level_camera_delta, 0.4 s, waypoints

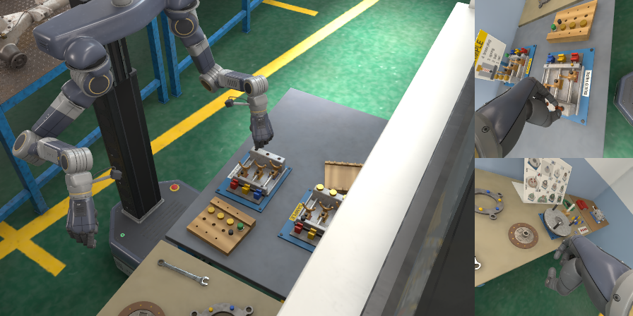R -425 1137 806, 0 100 0, 9 0 -100, 10, tips 18 29 106, 18 65 108, 6 43 74, -10 40 66, -21 39 59. L 52 1255 1312, -2 97 25, -19 -25 95, 1, tips 15 -34 124, 16 -56 126, 6 -45 64, -10 -42 58, -22 -42 52. Base. Camera 1358, -1 71 70, 100 2 0

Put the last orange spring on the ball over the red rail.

R500500500499499500501t500500500i500500500m500500499r500499499l501500500 L500503500496500504499t501493498i501506498m500500500r500500500l500500500 B501499500
